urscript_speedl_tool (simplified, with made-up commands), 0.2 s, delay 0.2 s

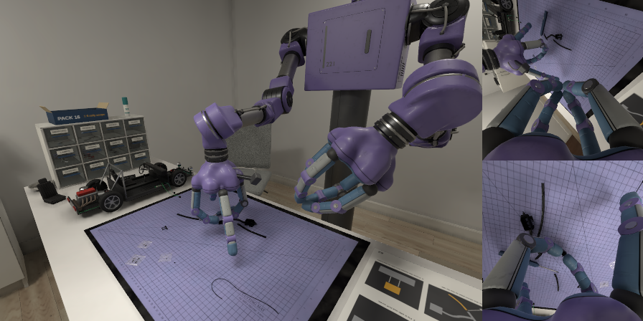R -66 349 533, 1 100 -2, -96 0 -28, 9, tips 0 -14 163, 132 0 169, 0 14 163, -138 0 164. L 130 219 414, -62 74 25, 75 47 45, 8, tips 0 14 179, 13 0 179, 0 -14 178, -13 0 179. Camera 390, -1 31 95, 100 3 0

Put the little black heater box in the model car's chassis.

right: speedl(in_tool([-0.158, -0.015, -0.054, -0.03, 0.15, 0.54]), a=5)
right: rq_move(255)
right: set_thumb([0.000, 0.000, 0.000])
right: set_index([0.000, 0.000, 0.000])
right: set_middle([0.000, 0.000, 0.000])
right: set_ring([0.000, 0.000, 0.000])
left: speedl(in_tool([0.000, 0.000, 0.000, 0.00, 0.00, 0.00]), a=5)
left: rq_move(244)
left: set_thumb([0.000, 0.000, 0.000])
left: set_index([0.000, 0.000, 0.000])
left: set_middle([0.000, 0.000, 0.000])
left: set_ring([0.000, 0.000, 0.000])
